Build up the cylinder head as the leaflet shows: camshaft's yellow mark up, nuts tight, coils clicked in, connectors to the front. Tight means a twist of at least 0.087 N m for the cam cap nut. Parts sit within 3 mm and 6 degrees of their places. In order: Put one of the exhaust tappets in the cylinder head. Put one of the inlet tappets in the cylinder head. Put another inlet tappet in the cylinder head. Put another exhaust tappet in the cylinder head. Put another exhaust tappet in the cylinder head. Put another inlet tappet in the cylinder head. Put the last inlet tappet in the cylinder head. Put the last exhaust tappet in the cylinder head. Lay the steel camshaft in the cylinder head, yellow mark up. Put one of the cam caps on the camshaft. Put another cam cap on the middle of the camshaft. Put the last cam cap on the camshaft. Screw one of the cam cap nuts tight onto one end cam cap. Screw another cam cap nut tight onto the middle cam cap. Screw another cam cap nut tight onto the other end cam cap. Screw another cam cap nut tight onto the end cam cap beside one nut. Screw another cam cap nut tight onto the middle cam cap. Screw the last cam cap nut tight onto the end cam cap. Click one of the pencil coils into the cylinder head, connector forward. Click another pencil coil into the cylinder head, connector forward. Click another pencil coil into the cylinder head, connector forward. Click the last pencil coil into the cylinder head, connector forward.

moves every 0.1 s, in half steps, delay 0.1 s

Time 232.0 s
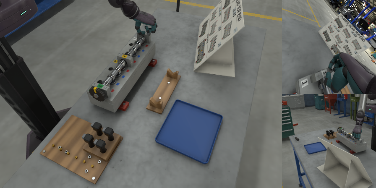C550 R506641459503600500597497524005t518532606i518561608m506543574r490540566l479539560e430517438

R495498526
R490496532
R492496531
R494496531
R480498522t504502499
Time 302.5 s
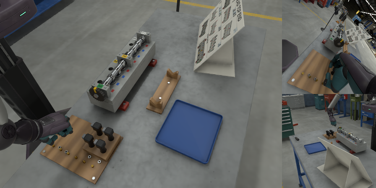C550 R426656332500600501547499588008t517530606i518563608m507543574r490541566l478539559e397532355

R490598489e500590475
R497574497
R498542501
hold
hold
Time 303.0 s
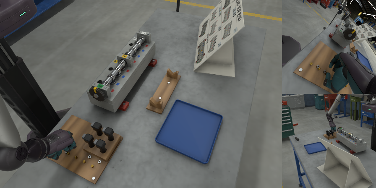C550 R425669331500600500546500589008t517530606i518563608m507543574r490541566l478539559e397546352

hold
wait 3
R501498504
hold
hold
hold
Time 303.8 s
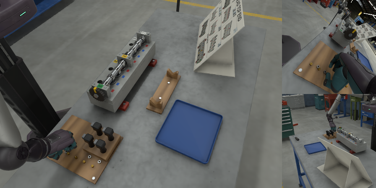C550 R426669331500600500546500589008t517530606i518563608m507543574r490541566l478539559e397545352

hold
R498518501
R499534502
R499544502
R499536502
R499522502
